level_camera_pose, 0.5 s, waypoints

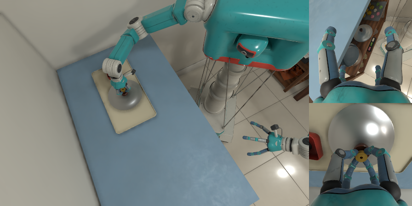R -229 898 497, 0 100 0, -27 0 -96, 19, tips 0 -16 122, 20 0 123, 0 16 122, -14 0 122. L 404 898 216, -72 61 33, 17 -31 93, 126, tips 0 73 123, 73 0 123, 0 -73 123, -73 0 123. Base. Camera 965, -5 91 42, 100 6 0
R443724374500600500473500404019t500500500i500500500m500500500r500500500 L601725304428561533517469593126t500500500i500500500m500500500r500500500 B500500500

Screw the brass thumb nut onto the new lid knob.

R443725375500600501402500478004t501516491i476501487m504477486r517501491 L601724304
